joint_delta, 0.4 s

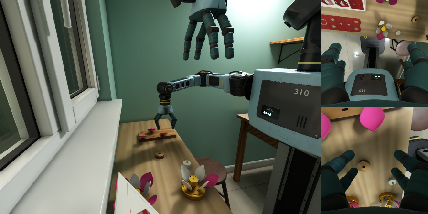R joints 78 92 -83 113 -91 86 33, 381 -434 138, 0 0 -100, -98 21 1, 68, tips 19 -42 131, 19 42 131, -19 41 131, -19 -41 131. L joints 155 -11 -134 47 -11 107 -47, 411 -28 512, 0 0 -100, 0 -100 0, 112, tips 19 66 131, 19 -66 131, -19 -66 131, -19 66 131. Torso joints 656. Base. Camera 631 314 498, -27 -92 -30, -96 29 -3

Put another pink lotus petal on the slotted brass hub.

R448525464415493411313501t500500500i500500500m500500500r500500500 L501501500502500499500500
